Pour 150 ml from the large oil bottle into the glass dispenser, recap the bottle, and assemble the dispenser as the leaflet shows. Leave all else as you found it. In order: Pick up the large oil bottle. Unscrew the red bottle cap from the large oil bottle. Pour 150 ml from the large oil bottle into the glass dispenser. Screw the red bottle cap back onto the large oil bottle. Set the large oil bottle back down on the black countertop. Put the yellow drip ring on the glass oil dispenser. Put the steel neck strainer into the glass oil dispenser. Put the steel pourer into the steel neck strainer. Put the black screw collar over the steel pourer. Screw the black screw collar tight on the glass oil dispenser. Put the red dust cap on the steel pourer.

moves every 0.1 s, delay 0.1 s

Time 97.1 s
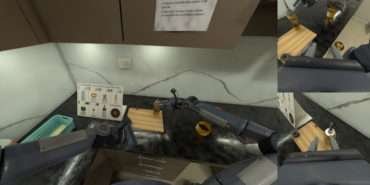C537 R535627374451564558572493569042e611578280 L504622312575558531539498408053e416543246

R455515479491491481500
R454519484490490481500
R453524490490488481500
R453526494489488483500
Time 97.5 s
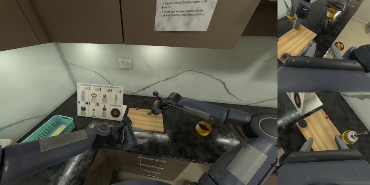C537 R516635366465584541557485581076e594573297 L504622312575558531540498408053e416543246

R452527496488488484500
R452527496488487484500
R452527496488486484500
R455525495488487485500
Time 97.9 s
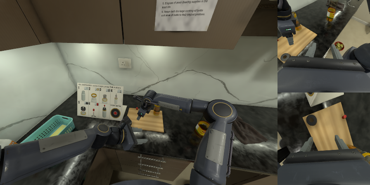C537 R495647365481596519537489592076e570581318 L504622312575558531540498408053e416543246

R461522495490489487500
R467518496492491490500
R478512498494493493500
R487507499497496496500
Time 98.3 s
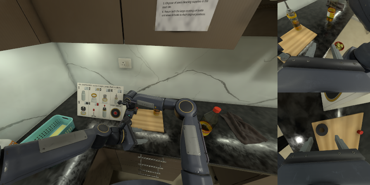C537 R479656364498600502521499598076e548590326 L504622312575558531540498408053e417543246

R495502499
R499500499500500500500
R501499499500500500500
hold
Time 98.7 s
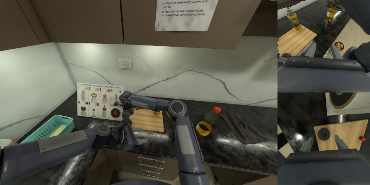C537 R477658364500600500518500598076e545590327 L504622312575558531539498408053e417543246

R500499499
hold
R500502499
R501505499
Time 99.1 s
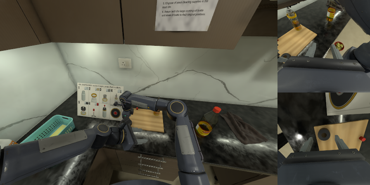C537 R477658364500600500518500598076e545591327 L504622312575558531539498408053e417543246

R501511500
R501517500
R501519499
R501517499
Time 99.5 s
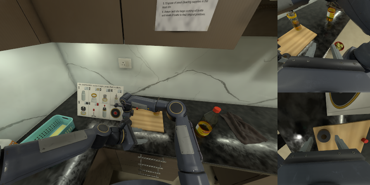C537 R477664364500600500518500598076e545593328 L504622312575558531539498408053e417543246

R501513499
R501507499
R500503500
hold
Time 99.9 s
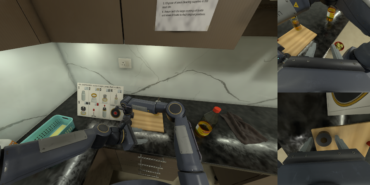C537 R477669364500600500518500598076e545596328 L504622312575558531539498408053e417543246

R500499499
R501499499500499500469
R501499499
hold
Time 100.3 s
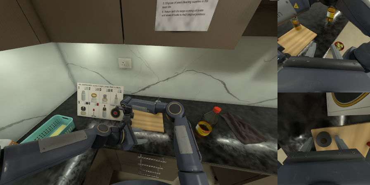C537 R477669364500600500518500598076e545596328 L504622312575558531539498408053e417543246

hold
hold
hold
hold
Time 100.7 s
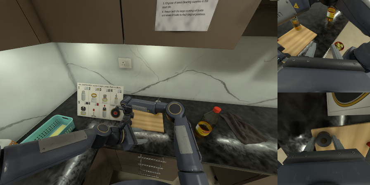C537 R477669364500600500518500598051e545596328 L504622312575558531539498408053e417543246

hold
R500499499500500500493
R500499499500500500504
hold
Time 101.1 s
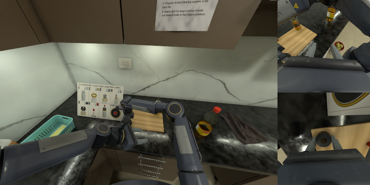C537 R477669364500600500518500598051e545596328 L504622312575558531539498408053e417543246

hold
hold
hold
hold
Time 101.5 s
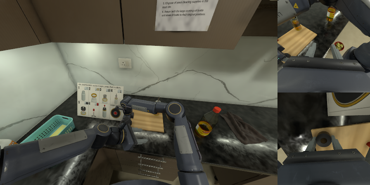C537 R477669364500600500517500598051e545596328 L504622312575558531539498408053e417543246

hold
hold
R502499499
hold
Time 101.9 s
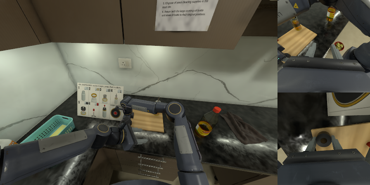C537 R477669364500600500517500598051e545596328 L504622312575558531539498408053e417543246

hold
hold
R501497499
R501493499
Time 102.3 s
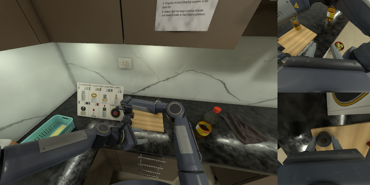C537 R477669364500600500518500598051e545595328 L504622312575558531539498408053e417543246

R504486501501497501500 L502501503
R509479504501493500500 L503503508501500499540
R516473507500488500500 L505507517502500497540
R521466511500483500500 L507511525502500495540
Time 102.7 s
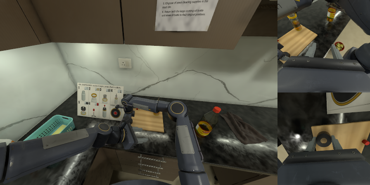C537 R480662365500600500510500600051e549592327 L505623315576556532539499408053e418543253

R526464513499479500500 L510515534503499494540
R530463514499476500500 L512517541504499493540
R532462516500474500500 L512519546504499493540
R532461516500474499500 L513520549505499492540
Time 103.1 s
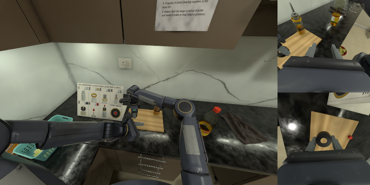C537 R492646372499600500477500597051e556587324 L509630331581548534540498408053e421548277

R532460516500474499500 L513521551505499492540
R531461516500473500500 L513521551505499492500
R532462516500473500500 L513520550505500491500
R533463516501473500500 L513520550505500491500
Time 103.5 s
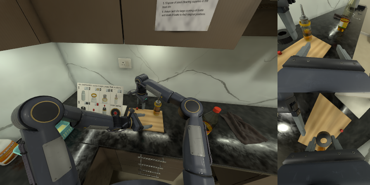C537 R508627380499600499437500577051e558583322 L516641356586533538540499409095e426562301

R534469516501474499500 L512519547504499492500
R536475517500474499500 L511518543504499493500
R540482518500474500500 L509515537504499494500
R542490518500475500500 L507511529503499495500
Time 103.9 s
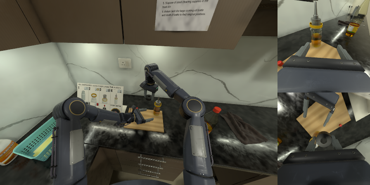C537 R521616387499600500414500551051e558582321 L520649374589523540541500409095e430579316

R538496515500478499500 L505506519502500496500
R531499512501482499500 L503503511
R522500508501487499500 L501501504
R514499504500492499500
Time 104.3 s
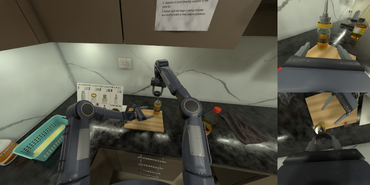C537 R537615393499600500403499523051e556584322 L522652382590518541541500409095e431584319

hold
R500500499 L500499499
R500500498
hold
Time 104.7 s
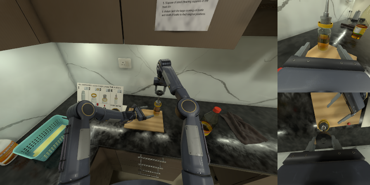C537 R539615394500600499402500518051e554585323 L522652382590518541541500409095e431584319

hold
hold
hold
hold
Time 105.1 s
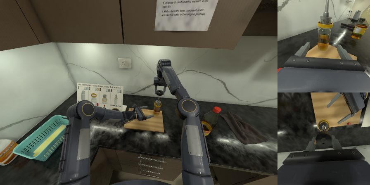C537 R539615394500600499402500518051e555585323 L522652382590518541541500409095e431584319

R499500498
hold
hold
hold
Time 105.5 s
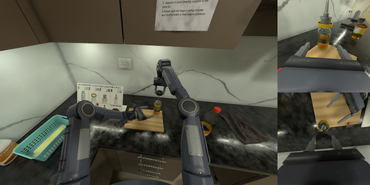C537 R539615394500600499402500518051e554585323 L522652382590518541541500409095e431584319

R499500495 L502500500
R499500493 L506500502
R499503491 L512501504
R498507490 L517503507501499499500
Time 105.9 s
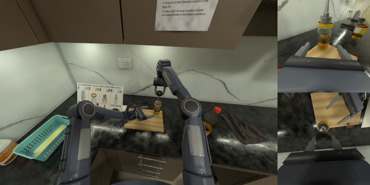C537 R539616392500600500402501518051e560584322 L525652383590518541541500409095e433586320

R498511489500500501500 L522504509
R498515490 L524504510
R498518492 L525503510
R499520495 L522503509
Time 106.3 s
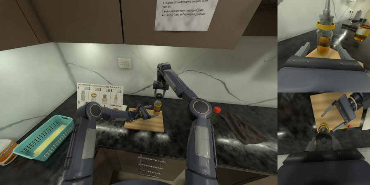C537 R538622389500600500402500518051e569584320 L535654387589517541542500409095e441591323

R499519497 L517502507
R499515498 L512501504
R499509498 L506500502
R499505499 L503499501
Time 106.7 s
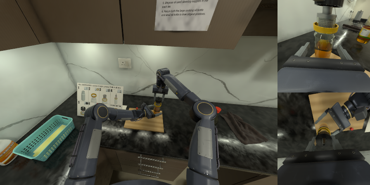C537 R538629388500600499402500518051e572587320 L541655390589517541542500409095e445594325

hold
L500499499
hold
hold
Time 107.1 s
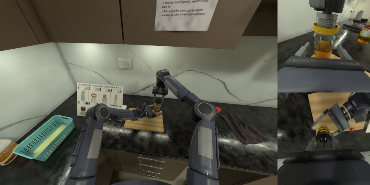C537 R537630388500600499402500518051e572587320 L542655390589517542542500409095e446595325

R500499499
R500500499
R500502499
R500503499
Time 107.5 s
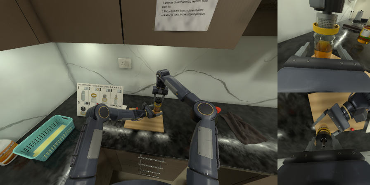C537 R538630388500600500402500518051e573587320 L542655390589517542542500409095e446595325

R500504499
R499504498
R499504498
R499503499
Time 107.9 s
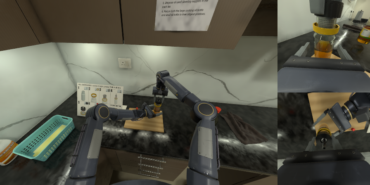C537 R538633388500600499402500518051e573588320 L542655390589517542542500409095e446595325

R499504499
R499505499
hold
R500499499
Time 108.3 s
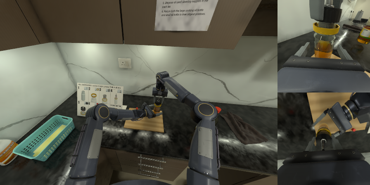C537 R538634389500600500402500518051e574588320 L542655390589517542542500409095e446595325

hold
hold
hold
hold
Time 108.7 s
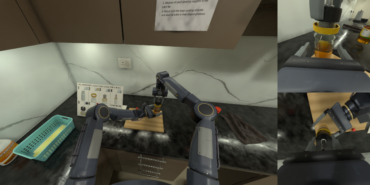C537 R538634389500600500402500518051e574588320 L542655390589517542542500409095e446595325

hold
L499499499500500500460
L499499499500500500460
L500499499500500500460
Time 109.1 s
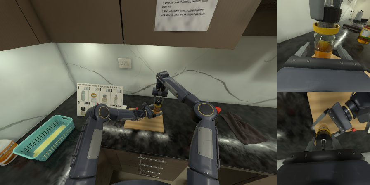C537 R538634389500600500402500518051e574588320 L542655390589517542542500409095e446594325

hold
L500499498500500500461
hold
L499499499
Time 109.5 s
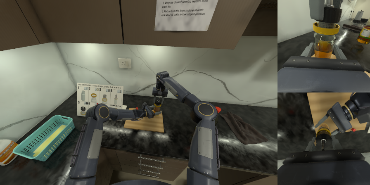C537 R538634388500600499402500518051e573588320 L542655390589517542542500409058e446594325

hold
hold
L499499499500500500493
L499499499500500500504
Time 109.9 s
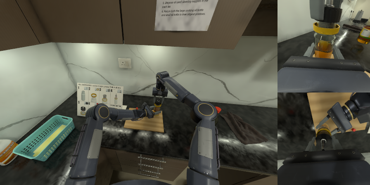C537 R538634389500600499402500518051e573588320 L542655390589517542542500409058e446594325

hold
hold
hold
hold
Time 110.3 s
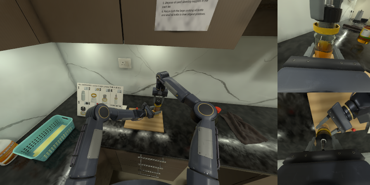C537 R538634389500600499402500518051e573589320 L542655390589517542542500409058e446594325

hold
R499499498501512500500
R499499498501525500500
R500499499500538500500
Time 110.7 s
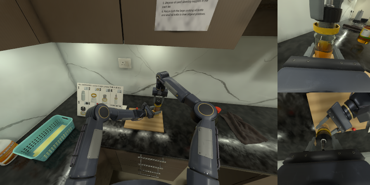C537 R538634388500600500405500530051e574588320 L542655390589517541542500409058e446594325

R500499499500548500500
R499499499500553500500
R499499499500553499500
R499499499500552499500
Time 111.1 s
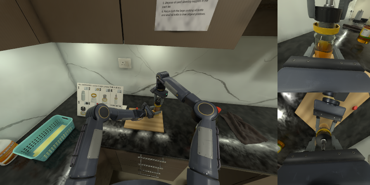C537 R538634388500600499449500586051e572586319 L542655390589517541542500409058e446594325

R500499498500551500500
R500499498500552500500
R500499498500553499500
R499499499500553499500
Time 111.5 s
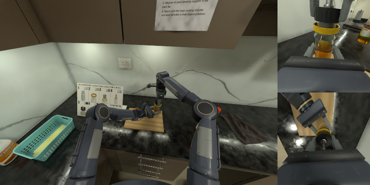C537 R538634388499600499535501594051e572584318 L542655390589517541542500409058e446594325

R499499499500552499500
R500499498500553500500
R500499498500552500500
R500499498500553500500
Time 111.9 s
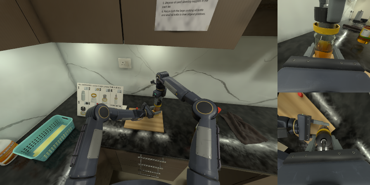C537 R538634388499600499587501550051e571582318 L542655390589517541542500409058e446594325

R499499499499553499500
R499499499499553499500
R499499498500553499500
R500499498500553500500
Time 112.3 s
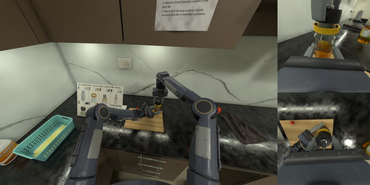C537 R538634388499600500593501463051e570580317 L542655390589517541542500409058e446594325

R500499498500552500500 L500499499
R499499499499552500500
R499500499499552500500
R499500498500553500500
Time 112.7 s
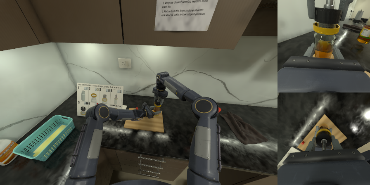C537 R538634389499600500547500412051e568578316 L542655390589517541542500409058e446594325

R499500498500552500500
R499499499499553500500
R499499499499551500500
R499499498500544500500
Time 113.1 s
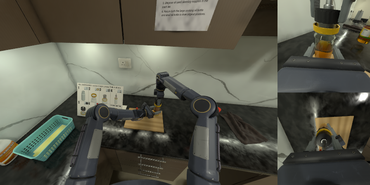C537 R538634389499600500470500404051e566575315 L542655390589517541542500409058e446594325

R500499498500532500512
R500499499500518500500
hold
hold
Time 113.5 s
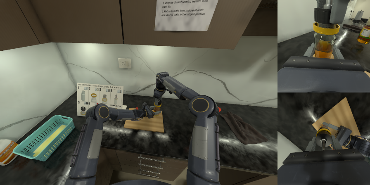C537 R538634389500600500435500424055e565574315 L542655390589517541542500409058e446594325

hold
hold
R499500498500498500500
R499500498500488500500
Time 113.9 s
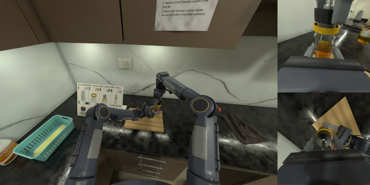C537 R538634389500600500436500423063e565574315 L542655390589517542542500409058e446594325

R500499499500476500500
R500499499500464500500
R499499499500454500500
R499499499500449500500
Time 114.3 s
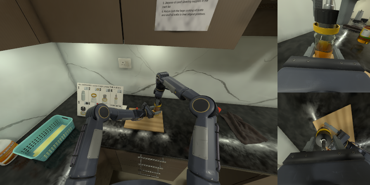C537 R538634388500600500473500404063e567576315 L542655390589517542542500409058e446594325

R500499499500449500500
R500499498500450501500
R499499498501450501500
R500500499501449500500
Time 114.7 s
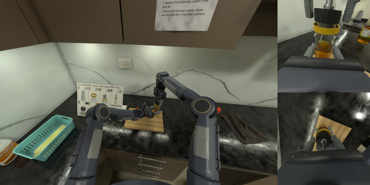C537 R538634388499600499548500412063e569578316 L542655390589517542542500409058e446594325

R500500499501449500500
R499499499500450500500
R499499498500450500500
R499499499500449500500
